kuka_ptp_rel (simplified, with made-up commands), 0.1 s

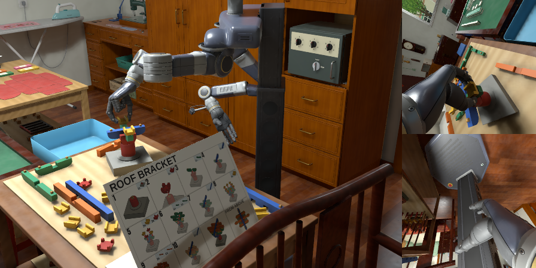R joints -3 -34 9 112 39 -115 77, 85 -82 763, -42 90 -13, -31 -27 -91, 96, tips 15 -12 123, 21 106 124, 4 106 125, -13 107 122, -28 104 102. L joints 55 98 -96 117 57 -100 87, 431 306 976, -16 29 -94, -84 -54 -2, 32, tips 15 -21 124, 25 -68 126, 6 -69 125, -10 -42 56, -22 -42 51. Torso joints 558. Base. Camera -142 1844 1606, 16 -90 -40, -99 -16 -3

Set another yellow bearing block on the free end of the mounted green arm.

L: GRIP(37.5)
L: SET_thumb({thumb_x -0.1, thumb_y 1.7, thumb_z 0.2})
L: SET_index({index_x 0.1, index_y -1.4, index_z 0.1})
L: SET_middle({middle_x 0.0, middle_y -1.5, middle_z 0.1})
